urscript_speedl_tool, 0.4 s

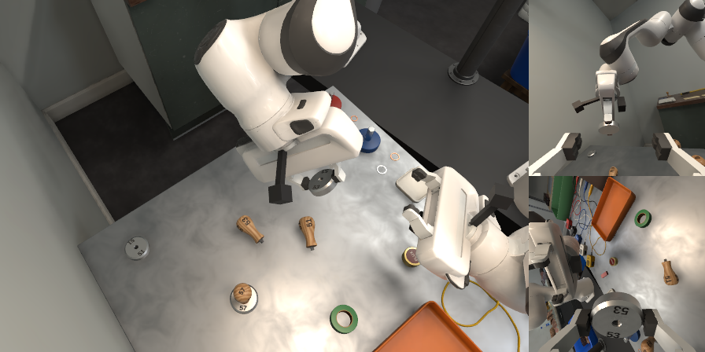R 91 561 299, 59 71 -38, -73 67 12, 52. L 237 540 261, -76 -44 48, 40 26 88, 76. Camera 796, 0 88 48, 100 0 0

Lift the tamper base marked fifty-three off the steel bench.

speedl(in_tool([-0.040, -0.216, 0.069, 0.61, 0.20, -0.01]), a=5) # right
rq_move(120) # right
speedl(in_tool([0.000, 0.000, 0.000, 0.00, 0.00, 0.00]), a=5) # left
rq_move(11) # left
